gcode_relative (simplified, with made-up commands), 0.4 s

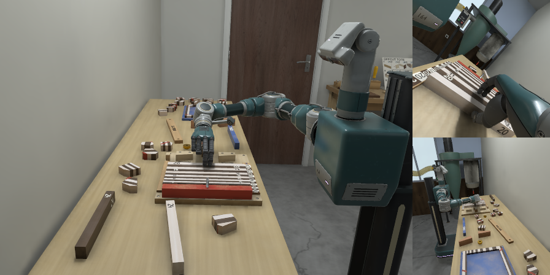R 430 -169 875, 1 48 -88, -3 88 48, 42, tips 15 17 124, 24 74 125, 6 74 125, -10 40 66, -21 39 59. Base. Camera 448 888 1316, -1 -95 -32, -100 0 3

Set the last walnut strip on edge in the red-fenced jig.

G91 G1 X15.9 Y13.1 Z38.9 A-9.6 B0.2 C-5.2 S33.7
M100 (thumb) -0.2 -1.1 0.3
M100 (index) 0.0 -0.2 0.5
M100 (middle) 0.0 -0.2 0.2
M100 (ring) 0.1 -0.3 0.9
M100 (little) -0.3 0.5 0.8
